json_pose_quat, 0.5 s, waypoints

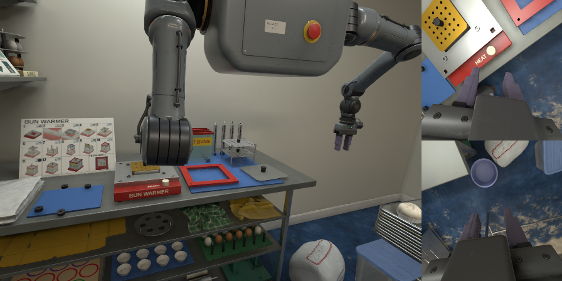R 294 -637 197, 0 1 -100, -5 -100 -1, 42. L 296 224 217, 34 0 -94, -68 -70 -25, 42. Base. Camera -563 320 482, 93 -29 -25, -29 -96 5
{"right": {"position": [0.294, -0.637, 0.197], "rotation": [0.004, -1.000, 0.023, 0.000], "gripper": 0.042}, "left": {"position": [0.296, 0.224, 0.217], "rotation": [0.068, -0.907, 0.384, -0.160], "gripper": 0.042}, "base": [0.000, 0.000, 0.000]}

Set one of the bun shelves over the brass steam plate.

{"right": {"position": [0.295, -0.637, 0.197]}, "left": {"rotation": [0.069, -0.907, 0.384, -0.160]}, "base": [-0.002, -0.022, 0.281]}
